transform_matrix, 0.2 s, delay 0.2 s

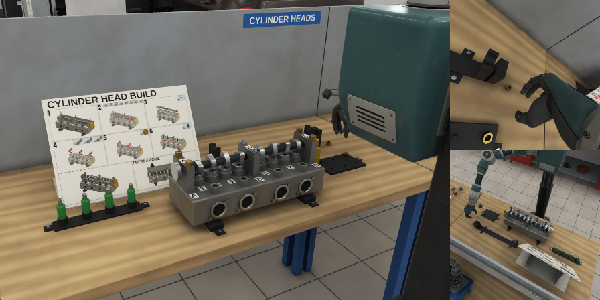R 628 -446 64, -17 -8 -98, 94 -32 -13, 38, tips 15 20 125, 24 73 125, 7 73 125, -10 40 66, -21 39 60. Base. Camera -424 635 640, 79 -45 -42, -48 -88 3
matrix: 0.302 0.939 -0.166 0.628 0.945 -0.318 -0.082 -0.446 -0.130 -0.132 -0.983 0.064; gripper: 0.038; thumb: 0.015 0.020 0.125; index: 0.024 0.073 0.125; middle: 0.007 0.073 0.125; ring: -0.010 0.040 0.066; little: -0.021 0.039 0.060
base: 0.000 0.000 0.000

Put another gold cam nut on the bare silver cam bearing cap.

matrix: 0.549 0.830 -0.100 0.644 0.831 -0.555 -0.035 -0.438 -0.084 -0.064 -0.994 0.061; gripper: 0.024; thumb: 0.016 0.032 0.123; index: 0.024 0.067 0.125; middle: 0.007 0.066 0.124; ring: -0.010 0.041 0.064; little: -0.021 0.040 0.058
